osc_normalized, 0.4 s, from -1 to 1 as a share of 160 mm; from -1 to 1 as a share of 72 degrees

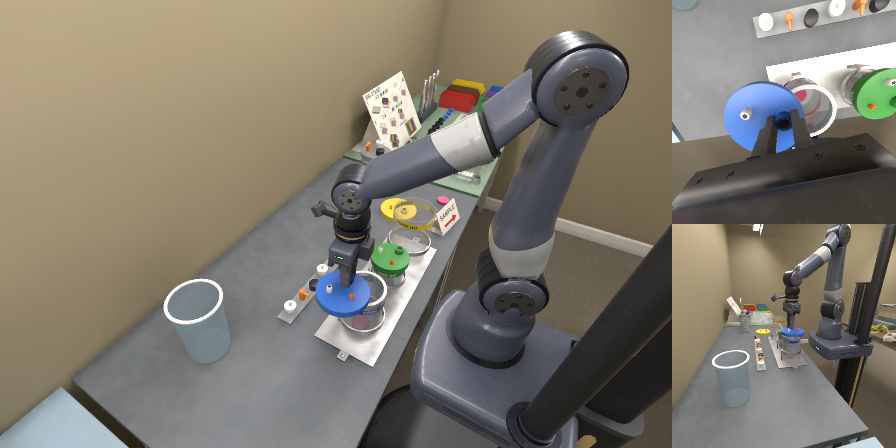R 352 97 1069, 1 1 -100, 13 -99 -1, 22. Base. Camera 114 561 1636, 39 -67 -63, -86 -52 2

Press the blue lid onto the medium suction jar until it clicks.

[-0.136, -0.363, -0.045, 0.003, 0.000, -0.418, 0.78, 0.000, 0.000, 0.000]
